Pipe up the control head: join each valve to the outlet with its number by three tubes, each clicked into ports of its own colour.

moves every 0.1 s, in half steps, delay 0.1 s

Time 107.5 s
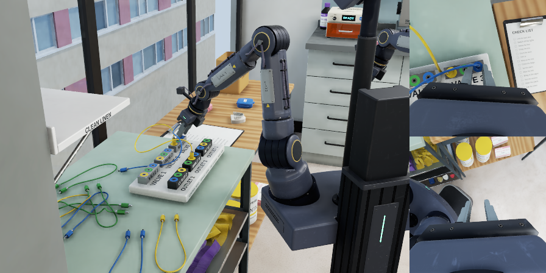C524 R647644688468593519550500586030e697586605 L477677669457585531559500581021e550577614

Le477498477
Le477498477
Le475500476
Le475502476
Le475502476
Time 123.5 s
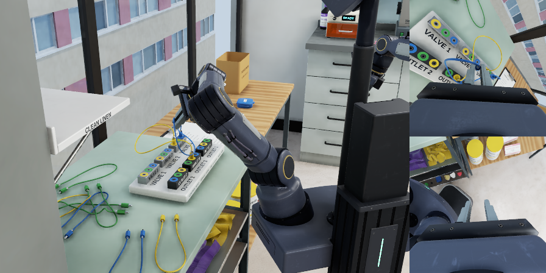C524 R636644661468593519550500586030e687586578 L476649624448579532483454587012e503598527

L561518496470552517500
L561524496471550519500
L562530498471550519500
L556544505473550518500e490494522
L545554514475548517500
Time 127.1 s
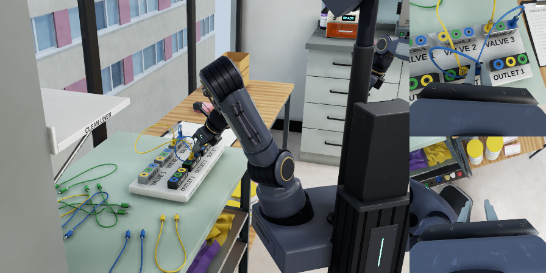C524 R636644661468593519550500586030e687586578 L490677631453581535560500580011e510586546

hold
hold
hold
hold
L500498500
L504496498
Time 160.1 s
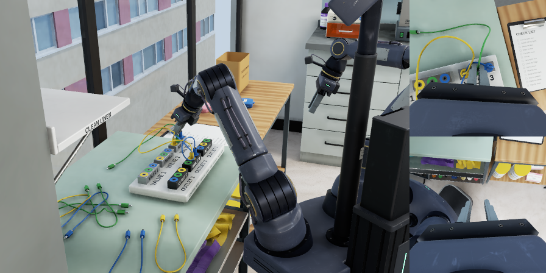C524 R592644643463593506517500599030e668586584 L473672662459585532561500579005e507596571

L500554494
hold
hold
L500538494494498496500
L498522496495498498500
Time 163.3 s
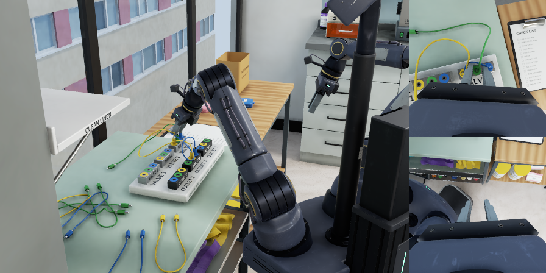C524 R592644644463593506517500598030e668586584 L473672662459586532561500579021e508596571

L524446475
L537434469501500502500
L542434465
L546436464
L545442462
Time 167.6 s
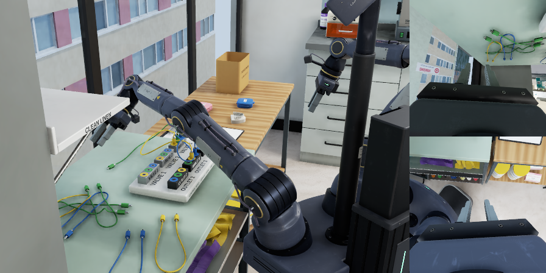C524 R592644646463593507517500599030e669586586 L409660615446565446571501429033e489627585

B525461499
B523466499
B516476500
B507489500
hold
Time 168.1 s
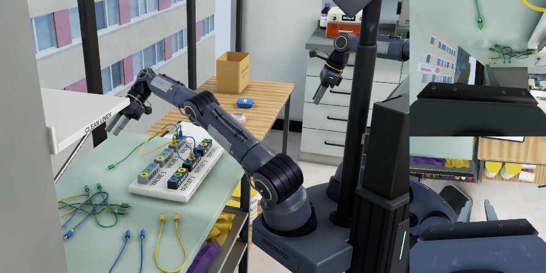C524 R601644667463593506517500598030e677586606 L418660636445564446571500429033e497627605

hold
hold
hold
hold
L501498497
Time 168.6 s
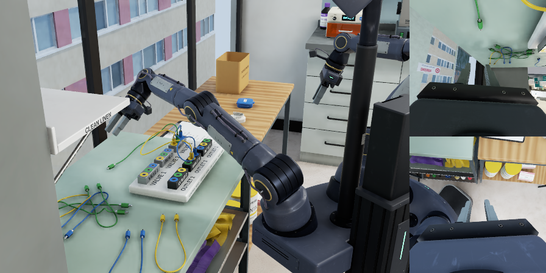C524 R600644666463593506517500598030e677586606 L418660635445564446571501429033e498627605

hold
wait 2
L498520496
L495546493
L497570493
L500578496
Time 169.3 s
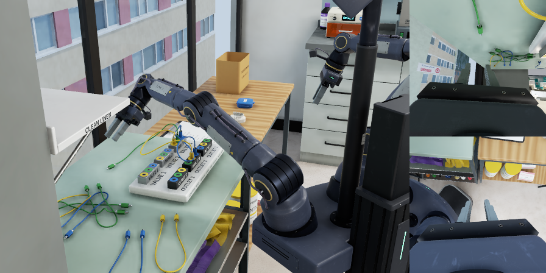C524 R600644666463593506517500598030e677586606 L417667635445564446571501429033e497627604

L502568499
L502548499
L502526499
L501508497
L501500497
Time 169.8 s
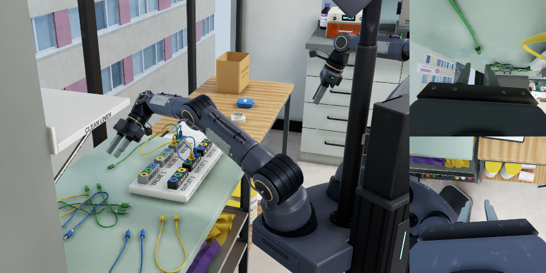C524 R600644666463593506517500598030e677586606 L417681635445564446571501429033e496630605

L499500498
hold
hold
hold
L500520496499500498500
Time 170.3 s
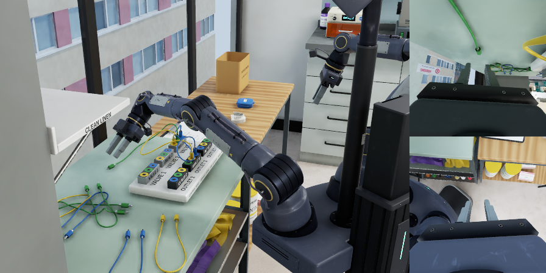C524 R600644666463593506517500598030e677586606 L417682635445564446571501429033e495631605

L498542494
L496552495
L497542497
L499524498
hold
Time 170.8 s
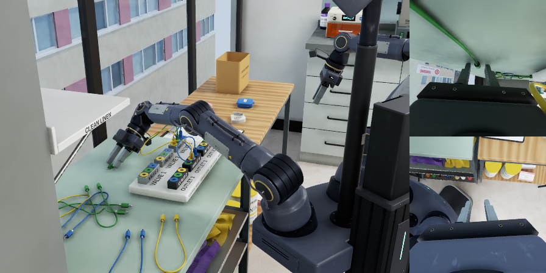C524 R600644666463593506517500598030e677586606 L416692634446564446571500429033e494635605

L501500497500500500500
L501500497500500500467
hold
hold
hold
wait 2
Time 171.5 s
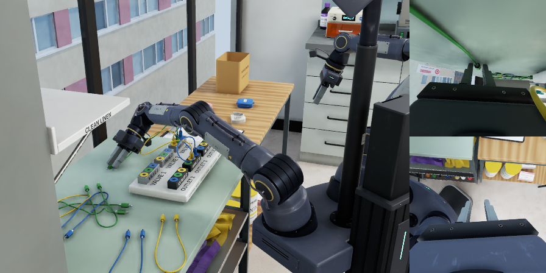C524 R600644666463593506517500598030e677586606 L416692634446564446571500429015e494636606

hold
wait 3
L501478497
L501454497503498501500
L501428497514494507500
L504418498522490512500
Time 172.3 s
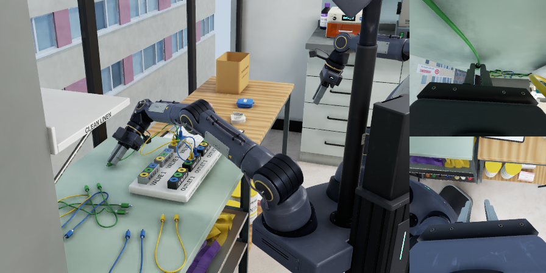C524 R600644666463593506517500598030e677586606 L416688634446565446571500430012e494633605

L509406496532488515500
L519406494537484515500
L534410488541480515500
L550420484546478516500e526402428
L562436478547478515500
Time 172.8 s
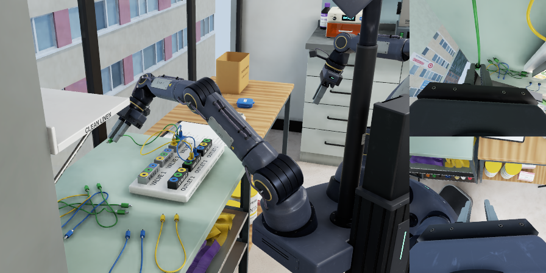C524 R600644666463593506517500598030e677586606 L420664633443571459577530444012e499611594

L571452477547476513500
L575468477548476510500
L576476475549474508500
L577480472550474505500
L576484475549474503500
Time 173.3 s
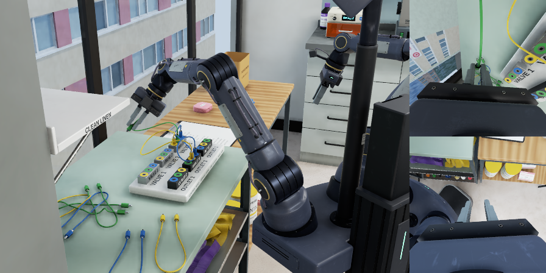C524 R600644666463593506517500598030e677586606 L439652627440578481580557483012e510588571

L576486475548474501500
L581486475549472499500
L581490475550472496500
L581496475550472494500
L582502472548472491500
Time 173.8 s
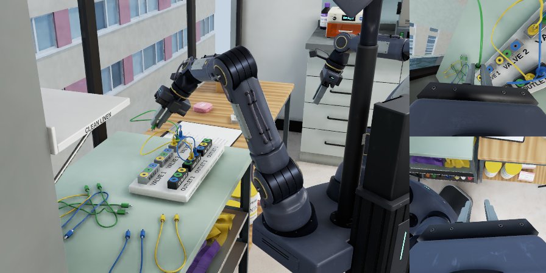C524 R600644666463593506517500598030e677586606 L460648621441581503578555530012e520579548

L584506473547474489500
L584516473545474488500
L584528473545474488500
L581544477542476487500
L566554481537480485500
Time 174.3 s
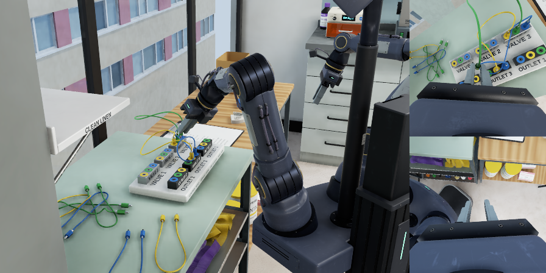C524 R601644666463593506517500598030e677586606 L483652614445579525569526568012e528579526

L528562495531482485500
L492566508525486487500
L473556513514492492500
L470538512
L482516508
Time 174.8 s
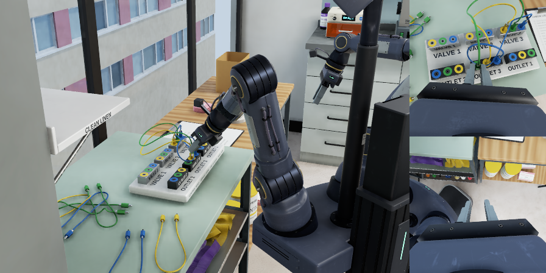C524 R601644666463593506517500598030e677586606 L488668613449577538560500580012e528579527

L493504503
hold
hold
hold
hold
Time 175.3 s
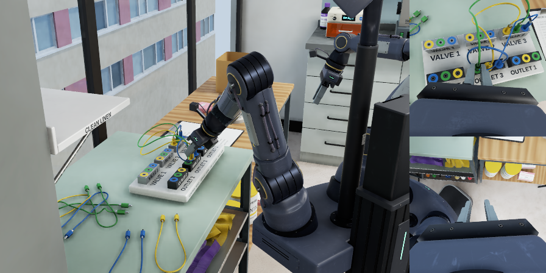C524 R601644666463593506517500598030e677586606 L486670615449577538559500580012e527579530

L495500504501500502500
L490502508
L489506509501502502500
L492508508
L495510504
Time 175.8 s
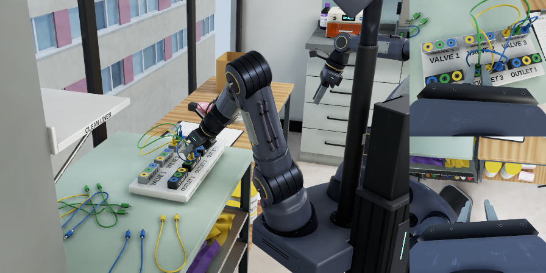C524 R601644666463593506517500598030e677586606 L484671616448577538560500580012e526579533

L499512498
L509508490
L516502482
L523498477
L525500477
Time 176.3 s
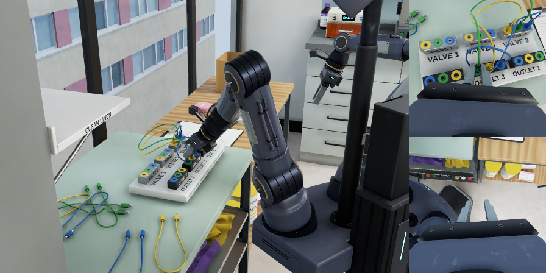C524 R600644666463593506517500598030e677586606 L485673615448576539560500580012e526579533

L524502475
L524504475
L519512477499500498500
L513518479497500497500
L508502488497498499500
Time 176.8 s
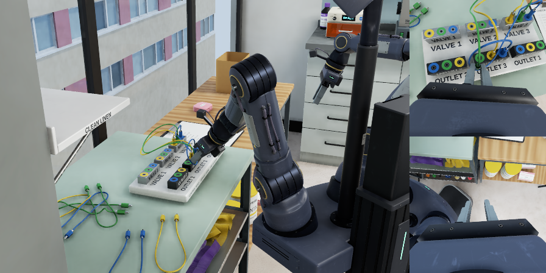C524 R601644666463593506517500598030e677586606 L491675609449576539560500580012e528579527

L502478499501498502500
L493468509
L486474519
L477488527
L472500531
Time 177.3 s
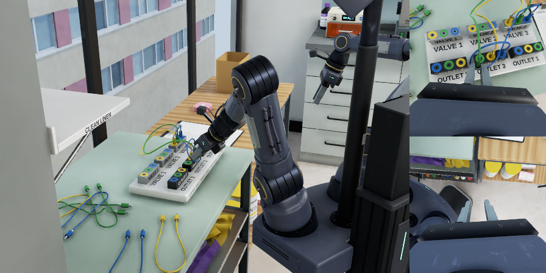C524 R601644666463593506517500598030e677586606 L491671609448577538559500580012e529579525

L479510522
L488514512
L495510504
L498504501
hold
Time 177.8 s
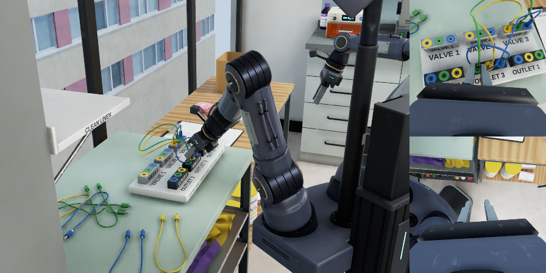C524 R600644666463593506517500598030e677586606 L486673615448577538559501580012e526579533

hold
hold
hold
hold
L503492497502500499500
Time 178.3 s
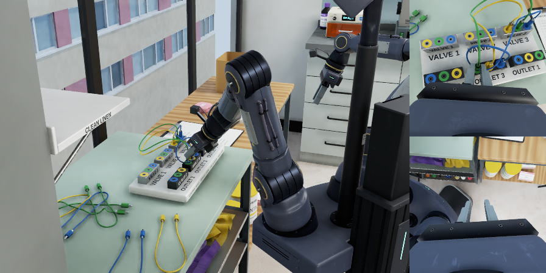C524 R601644666463593506517500598030e677586606 L486673615448576538559501580012e526579533

L504478494501498497500
L501464487
L492454480
L476454478
L458460483
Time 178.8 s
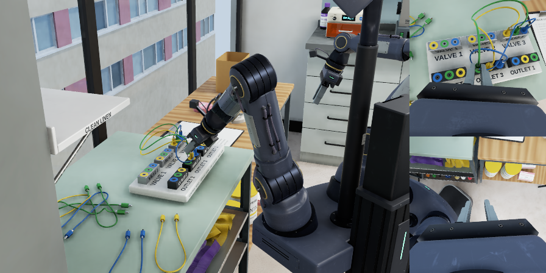C524 R601644666463593506517500598030e677586606 L485666612448577538559500581012e529579525

L447476498
L441494514
L447512529
L457526537
L475536539
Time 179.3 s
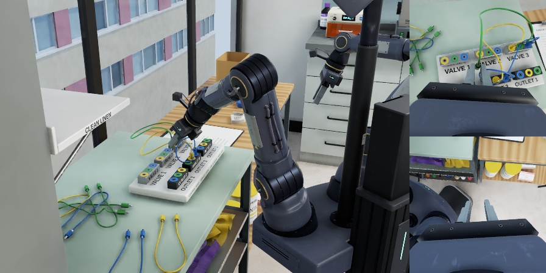C524 R601644666463593506517500598030e677586606 L471662614449577538559500581012e528579528

L490540532
L506534519
L518524508
L531512496
L536504487
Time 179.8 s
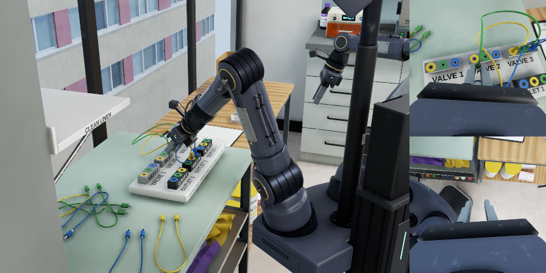C524 R600644666463593506517500598030e677586606 L469671621448577538559500581012e522579541

L539500484
L539500484
L539500484
L534500484
L531498485
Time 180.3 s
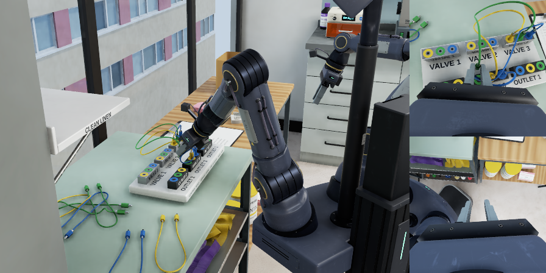C524 R600644666463593506517500598030e677586606 L480672617448577538559500581012e525579535

L528498488
L518500492
L511500495
L506500498
hold
